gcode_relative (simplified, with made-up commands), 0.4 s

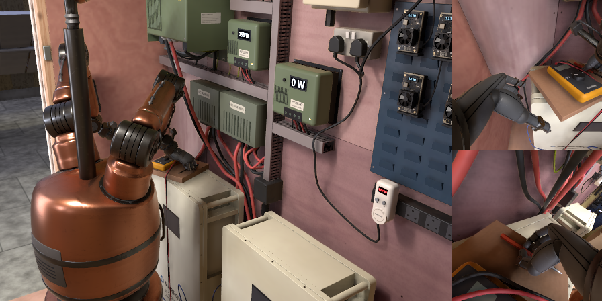R 495 56 24, 43 5 -90, 13 -99 0, 0, tips 16 29 90, 16 46 92, 6 37 56, -8 35 50. L 412 291 66, 8 -68 -73, -99 -12 0, 60, tips 13 11 103, 13 -88 104, 5 -37 63, -9 -34 56. Camera -716 -1110 754, 72 59 -36, 64 -77 2

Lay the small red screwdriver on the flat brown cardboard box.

T1 G91 G1 X-0.2 Y-0.1 Z-0.9 A-0.1 B0.1 C-0.1 S0.0
T1 M100 (thumb) 0.3 1.3 -0.3
T1 M100 (index) 1.0 -0.4 -0.8
T2 G91 G1 X0.0 Y0.0 Z0.0 A0.0 B0.0 C0.0 S60.0
